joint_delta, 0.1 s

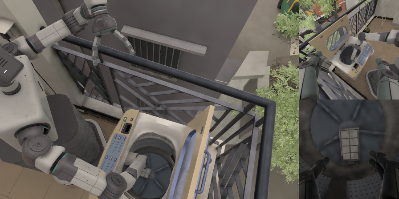R joints 71 51 -124 78 -119 35 9, 407 -397 489, 9 -14 -99, -72 -70 4, 97, tips 0 -58 146, 12 57 146, -12 57 146. L joints 104 10 -43 73 -74 90 -125, 483 -112 1364, -8 -79 -61, -96 22 -15, 126, tips 0 75 145, 12 -74 147, -12 -74 147. Torso joints 214. Camera 398 -613 2001, 18 39 -90, 90 -43 0

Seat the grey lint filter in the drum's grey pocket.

R480493502499465487532501t500500500i500500500m500500500
